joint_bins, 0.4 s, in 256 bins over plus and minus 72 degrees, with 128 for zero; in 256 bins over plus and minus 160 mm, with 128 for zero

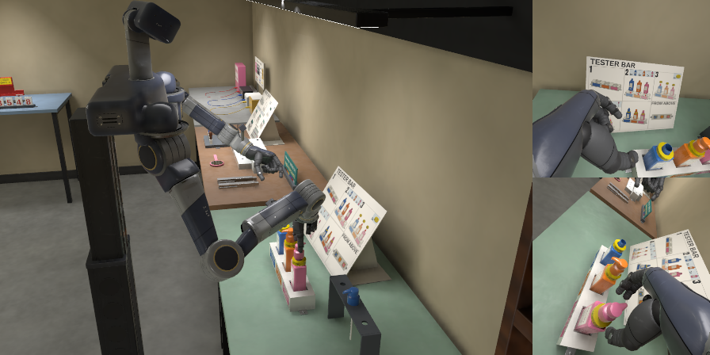R joints 47 41 -69 90 68 -80 -52, 456 -109 1057, 0 -1 -100, 18 98 -1, 53, tips 15 12 124, 24 81 125, 6 80 125, -10 41 65, -22 40 59. L joints 88 91 -127 104 1 13 132, 443 267 1128, 13 -73 -67, -99 -17 0, 37, tips 15 -11 124, 15 -83 125, 6 -43 74, -10 -41 66, -22 -39 59. Torso joints 792. Base. Camera 127 -1352 1797, 17 91 -38, 98 -18 -1

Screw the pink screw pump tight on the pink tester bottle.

99 152 128 90 158 98 57 140 128 128 128 128 128 128 128 128 128 128 127 129 129 128 128 128 128 128 128 128 128 128 100 128 128 128 128 128 128 128 128 128 128 128 128 128 128 128 127 128 128 128
